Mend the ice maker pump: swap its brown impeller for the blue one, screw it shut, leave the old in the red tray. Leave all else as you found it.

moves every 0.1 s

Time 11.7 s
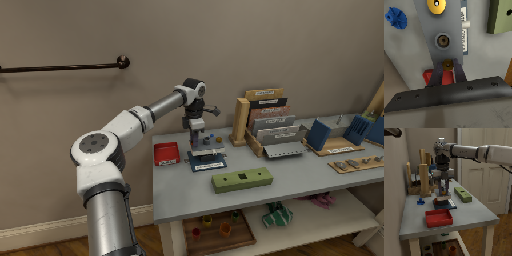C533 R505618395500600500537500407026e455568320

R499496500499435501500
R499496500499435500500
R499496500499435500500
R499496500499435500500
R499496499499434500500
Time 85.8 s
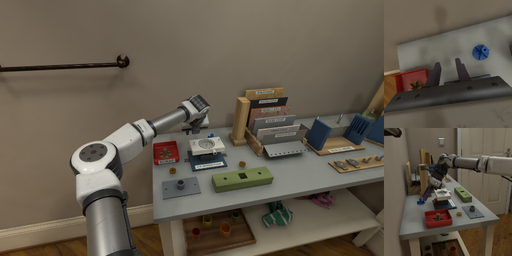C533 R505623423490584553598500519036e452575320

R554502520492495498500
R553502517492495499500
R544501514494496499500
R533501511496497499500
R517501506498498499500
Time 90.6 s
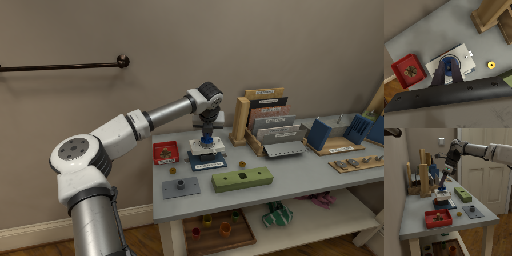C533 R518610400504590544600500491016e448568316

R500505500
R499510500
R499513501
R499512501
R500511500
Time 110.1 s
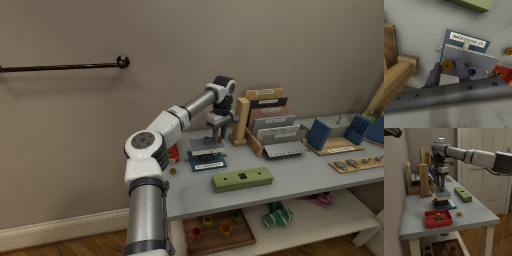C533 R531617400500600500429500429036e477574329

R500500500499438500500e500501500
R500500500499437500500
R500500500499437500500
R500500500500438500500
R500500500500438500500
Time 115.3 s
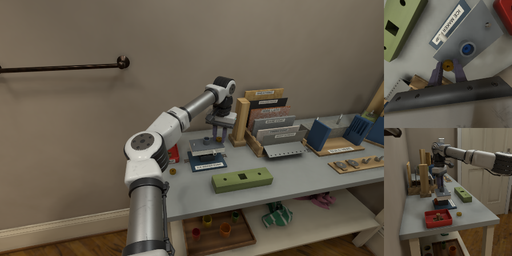C533 R531618400500600500408500539026e477575330

R499500501500466500500
R499500501500449500500
R500500500500440500500e499503500
R501500499499436500500
R501500500499435500500
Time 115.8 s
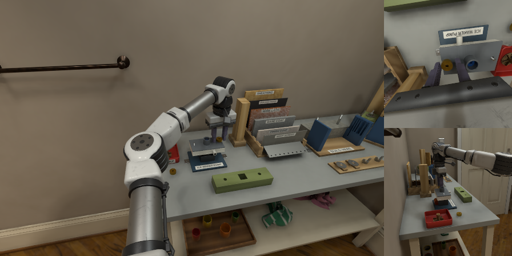C533 R531618400500600500409500458035e477575330

R500500500499435500500
R500500500500435500500
R500500500500435500500
R500500500499435500500
R500500500499435500500
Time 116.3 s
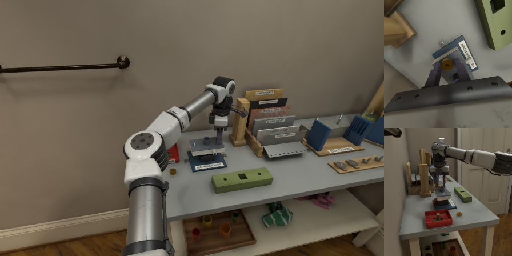C533 R531618400500600500498500400035e477574329

R500500500499435500500
R500500500500435500500
R500500500500435500500
R500500500499435500500
R500500500499435500500e500502500
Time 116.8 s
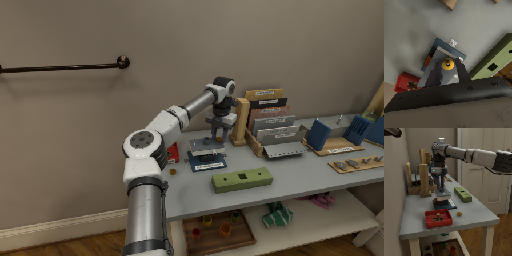C533 R531618400500600500589500455035e477573329

R500500500499435500500
R500500500499436500500
R500500501499435501500
R500500500499435501500
R501500500500435500500
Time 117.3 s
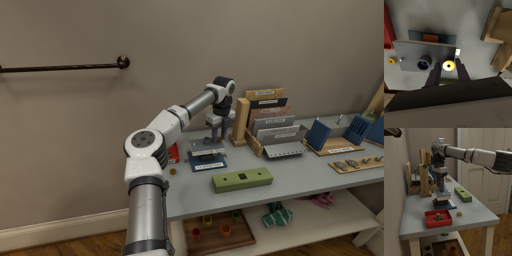C533 R531618400500600500580500560035e477573329

R500500500500437500500
R500500500499443500500
R500500500499453500465
R500500500500472500500
R500500500500492500500
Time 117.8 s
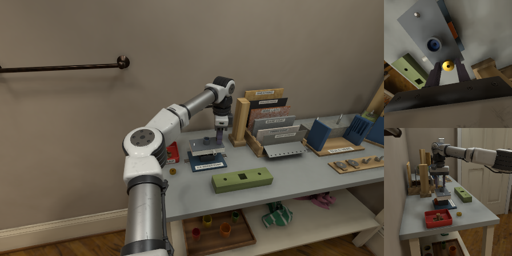C533 R531618400500600500506500600035e477572329

R500500500500515500500
R500500500500533500500
R500500499500550500500
R500500499501560500500
R500500499501565500500
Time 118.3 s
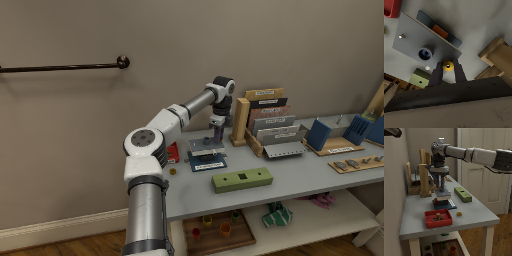C533 R531618400500600500561500579026e477572329

R500500498501566500500
R500500498501566500500
R500500498500566500500
R499500498500565500500
R499500497500565500500
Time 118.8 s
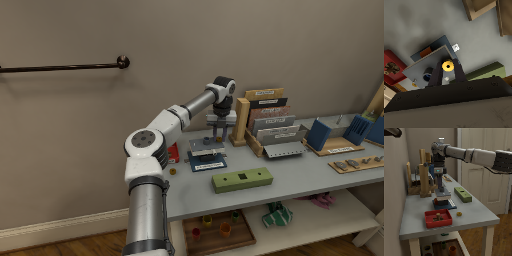C533 R531618401500600501598500480026e477573329

R498500497500566500500
R498500497500566500500
R498500498500566500500
R497500498500566501500
R497500498500566501500e501504501
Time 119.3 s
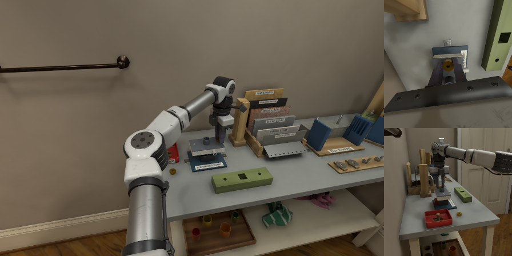C533 R531618400501600500525500403026e477574329

R497500498500565501500
R497500499501565501500
R497500499501565501500
R497500499501566500500
R497500500501566500500
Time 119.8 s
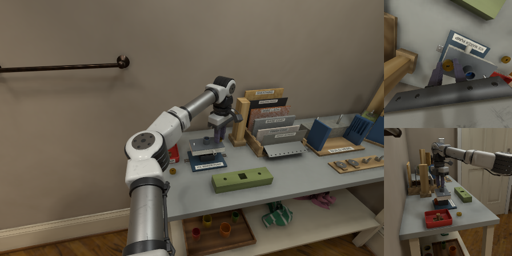C533 R531618400500600499424500435026e477575330

R497500500501566500500
R498500500501564500500
R498500500501557500500
R498500500501546500500
R499500500501528500500
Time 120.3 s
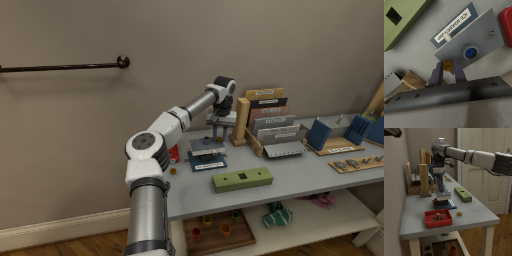C533 R531618400500600499404500529026e477575330

R499500500501512500500
hold
hold
R499500500500501500510
R499499500500498500500
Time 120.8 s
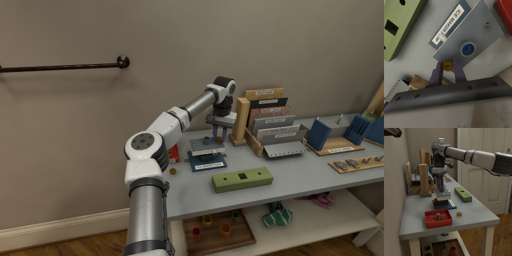C533 R531618400500600500408500540026e477575330

R499499500500483500500
R499499500500465500500
R500500500499449500500
R501500500499440500500
R501500500500436500500e499502500
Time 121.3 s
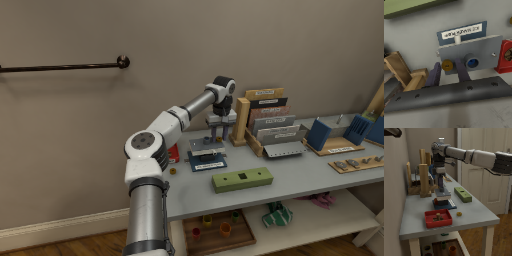C533 R531618400500600500406500467036e477574329

R500500500500435500500
R499500500499435500500
R500501500499435500500
R501500500499435500500
R500500500500435500500
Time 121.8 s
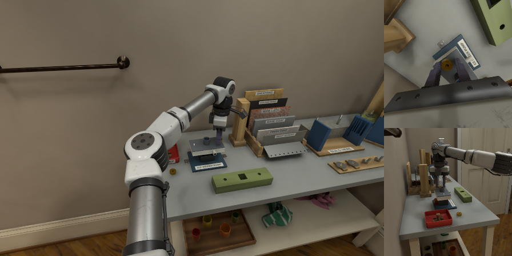C533 R531618400500600500488500401036e477575330

R500500501500435500500
R500500500500435500500
R500500500499435500500
R500500500499435500500e501500500
R500500501499435500500
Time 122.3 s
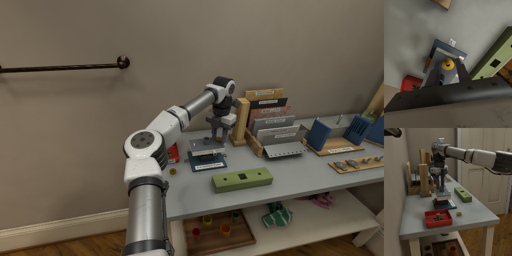C533 R531618400500600500584500446036e477573329

R500500500499435500500
R500499500500435500500
R500500500500435500500
R500500500499435500500
R500500500499435500500e501501501
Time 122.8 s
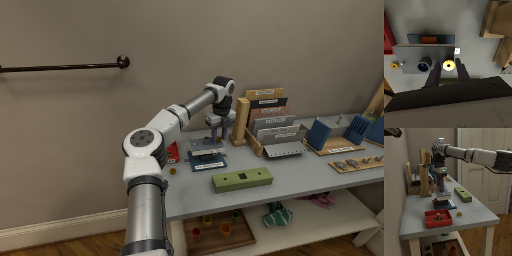C533 R531618400500600500585500553036e477572329

R500500500499435500500
R500500500499437500500
R499501500499442500500
R500500500499452501465
R500500500500471501500
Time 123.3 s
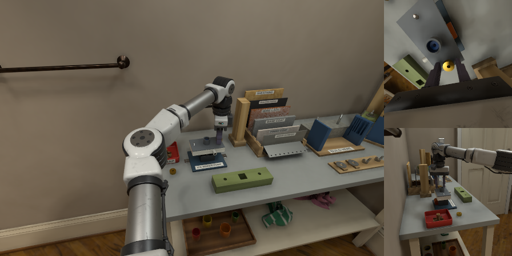C533 R531618400500600500505500600036e477572329

R501499500500492500500
R500500500500516500500
R500500500500535500500
R500501499500551500500
R500501499501560500500
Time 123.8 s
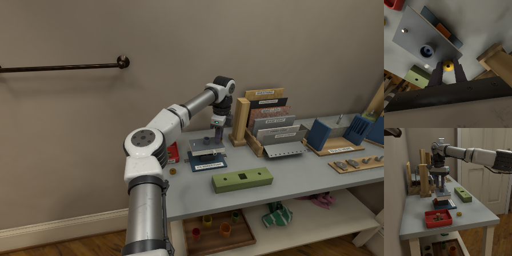C533 R531618401500600500550500586026e477572329

R500501499501565500500
R500501498500566500500
R500501498500566500500
R500501498500566499500
R499501498500566500500
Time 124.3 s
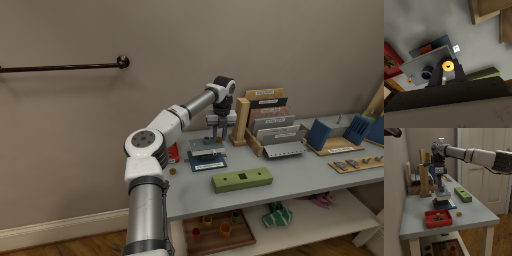C533 R531618401500600501600500492026e477573329

R499501497500566500500
R498501497500565500500
R498501497500565500500
R498501498500566501500
R497501498500566501500
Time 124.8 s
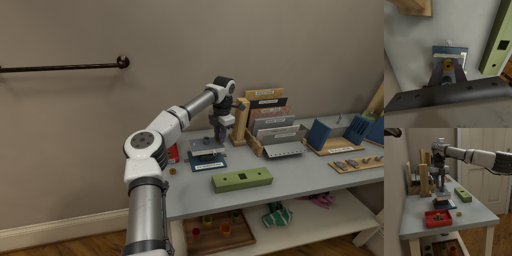C533 R531618400501600501537500407026e477574329

R497501498500566501500
R497501498500565501500
R497501499501565501500
R497501499501565501500
R497501499501566500500
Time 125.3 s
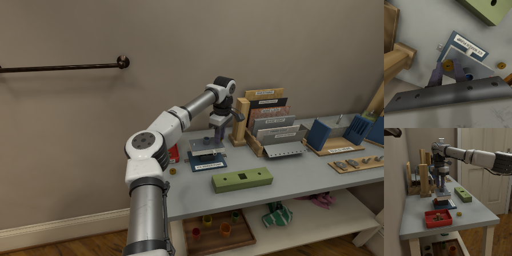C533 R531618400500600500433500426026e477574330

R497501500501566500500
R497501500501566500500
R498501500501564500500
R498501500501558500500
R498501500501548500500
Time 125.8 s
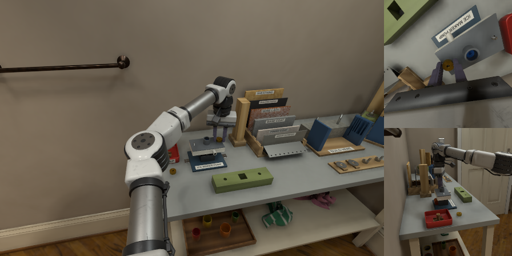C533 R531618400500600500403500523026e477575330

R499501500501530500500
hold
hold
hold
R499500500500501500510
R499500500500499500509
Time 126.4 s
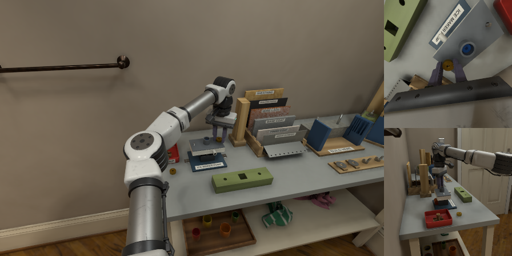C533 R531618400500600500409500541026e477575329

R499500500500488500500e500504501
R499500500499475500500
R500501500499458500500
R501501500499446500500
R501500500500439500500
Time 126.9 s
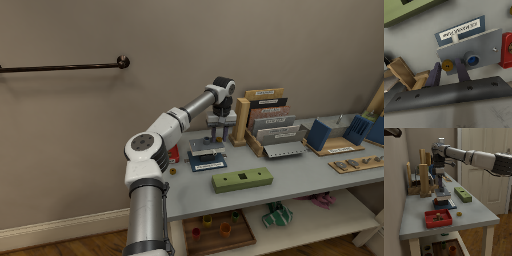C533 R531618400500600500402500479035e477576330

R500500500500437500500
R499500500499437500500
R500500500499437500500
R500499500499437500500
R500499500500437500500
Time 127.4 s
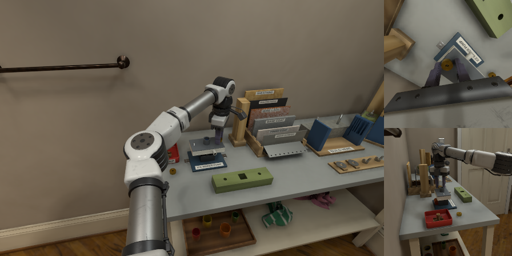C533 R531618400500600500473500404035e477575329

R500500501500437500500
R500500500499437500500
R500500500499437500500e501502501
R500500500499437500500
R500501500499437500500
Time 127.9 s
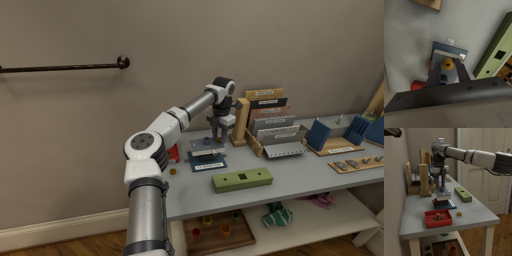C533 R531618400500600500572500431035e477575329

R500500500499437500500
R500500500500437500500
R500500500500438501500
R500500500499438501500
R500500500499437500500
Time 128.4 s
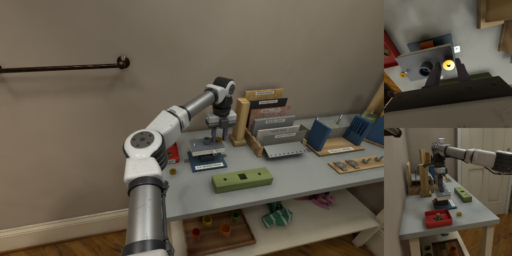C533 R531618400500600500595500531035e477573329

R500500500499437500500
R500500500500437500500
R501500501500437500500
R500500501499439500500e501501500
R500500500499449500500
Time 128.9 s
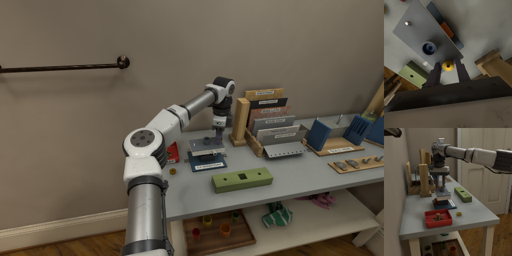C533 R531618400500600500518500598035e477572329

R500500500499462500465
R500500500500480500500
R500500500500495500500
R500500500500512500500
R500500500500525500500
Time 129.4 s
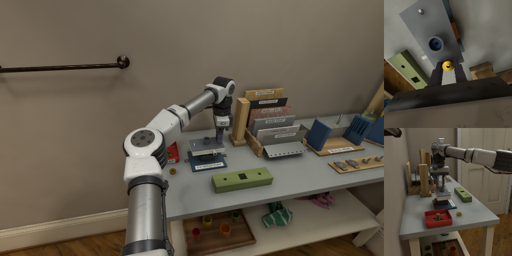C533 R531618400500600500504500600026e477572329

R500500500501542500500
R500500499501554500500
R500500499501561500500
R500500499501563500500
R500500499501563500500
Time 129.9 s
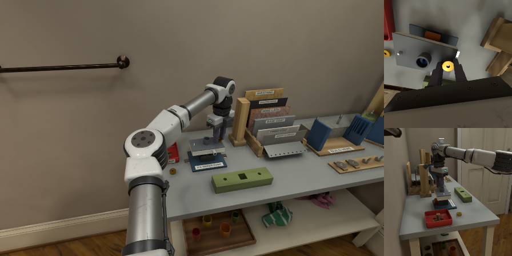C533 R531618401500600500584500555026e477573329

R500500498500563500500
R499500498500563500500
R499500498500563499500
R499500498500563499500
R498500498500563500500
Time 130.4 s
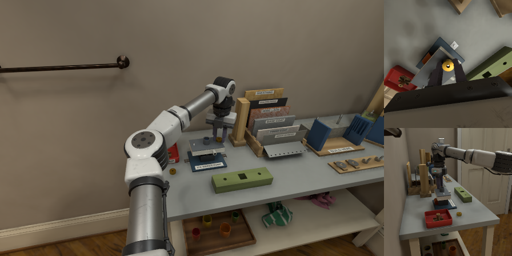C533 R531618401500600500588500452026e477574329

R498500498500563500500
R498500498500563500500
R498500498500563500500
R497500498500563500500
R497500499501563500500
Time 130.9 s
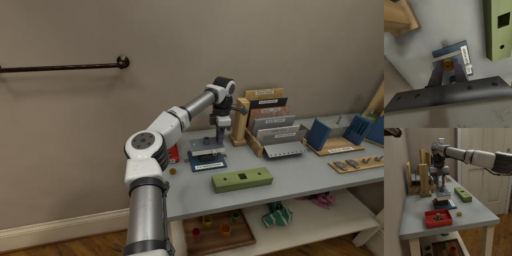C533 R531618400501600500498500400026e477574329

R497500499501563501500
R497500499501563501500
R497500499501562501500
R497500500501562500500
R498500500501563500500
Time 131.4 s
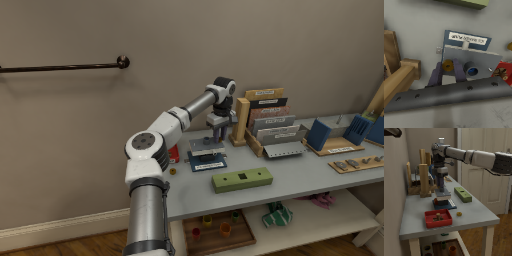C533 R531618400500600499411500454026e477575330

R498500500501563500500
R498500500501561500500
R498500500501552500500
R498500500500538500500
R499500500500522500500
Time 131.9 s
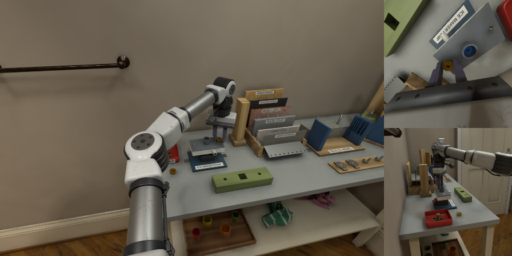C533 R531618400500600500406500535026e477575330

R499500500500510500500
hold
hold
R499500500500501500512
hold
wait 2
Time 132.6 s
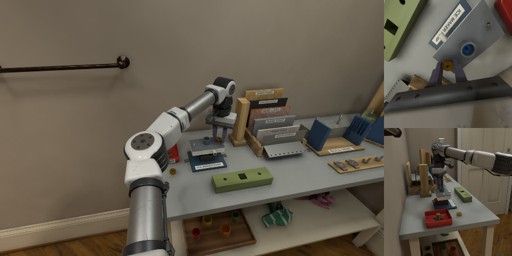C533 R531618400500600500408500539033e477575330

hold
hold
R500498500
R500488500500498500500
R498477499500493500508
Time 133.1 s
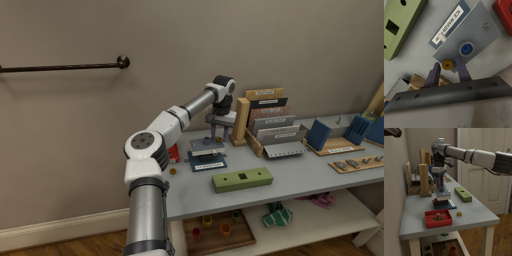C533 R531616400500600500407500538038e477574329

R488472493500474500500e490490496
R476476487500455500500e474487491
R466486483499444500500e463483486
R462494481499441500500
R461501480499441500500
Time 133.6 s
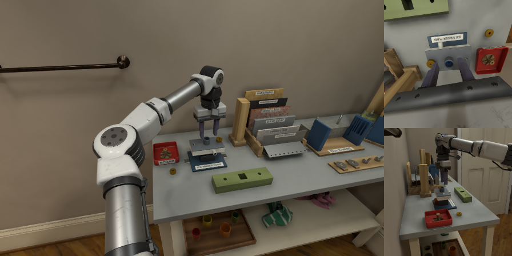C533 R517608393500600500409500459046e464567324

R461504480499441500500
R461504480499441500500
R460504480499440500500
R461505480500441500500
R462508481499441500500
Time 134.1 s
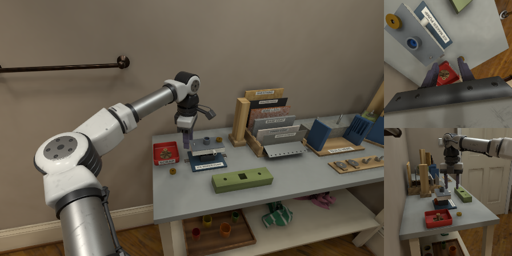C533 R497610383500600500487500401046e445565313

R464515482499441500500
R467522484499441500500
R475531487500441500500
R483536491500442500500
R490536495499448500500
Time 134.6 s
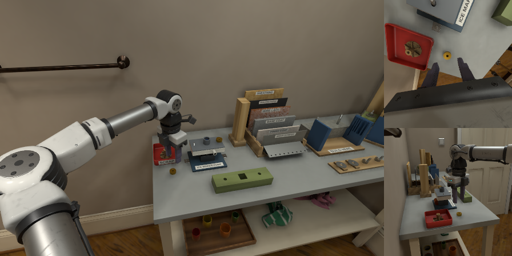C533 R484624376500600500577500436046e432566303

R495530498499458500500
R499518500500475500500
hold
hold
hold
R500509500500500500495
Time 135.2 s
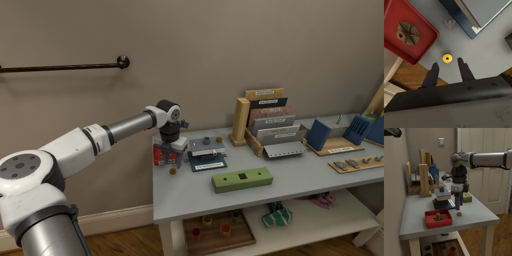C533 R483630376500600500593500462046e431567302

R499518500
R499522500
R499518501
R500513501
R500509500
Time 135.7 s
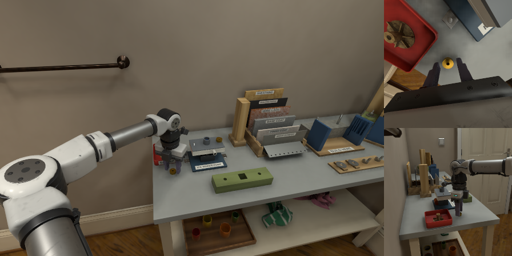C533 R483638376500600500593500462041e431571303

R500505500
hold
hold
R500500500500500499460
hold
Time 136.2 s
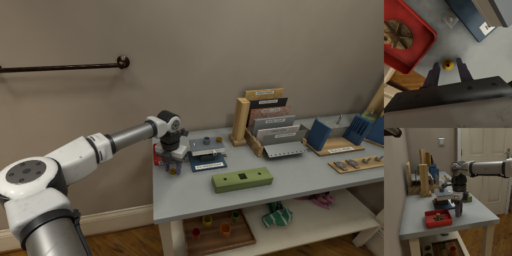C533 R483640376500600500593500462041e431572303

R500500500500500500500
hold
hold
hold
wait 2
R500489501500488500500
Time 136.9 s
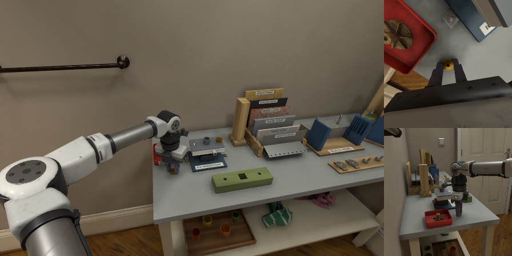C533 R483640376500600500593500463026e431572303

R502478502500475500500
R505469504500460500500
R509469507499450500500
R512470511499444500500
R515473513500443500500e518482510
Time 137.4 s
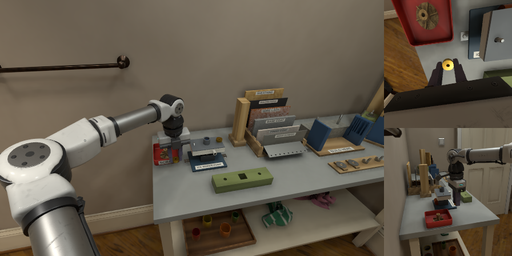C533 R487625380500600500592500539026e435563305

R517475515500443500500
R519477516500443500500
R520478518500442500500e523495516
R521479518500442500500e523499517
R521480519499442500500e526495515
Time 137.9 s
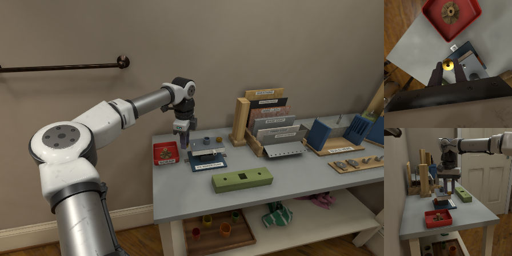C533 R497614388500600500518500598026e446558312

R521480518499444500500e530486513
R519482517500448500500
R516485514500455500500
R509490509500472500500
hold
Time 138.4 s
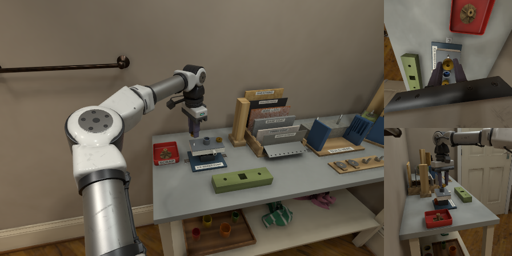C533 R504607395500600500449500586026e459553317

hold
hold
R500500500500500500500
R500502500500499500500
R501509500500496500500
R501517500500493500500
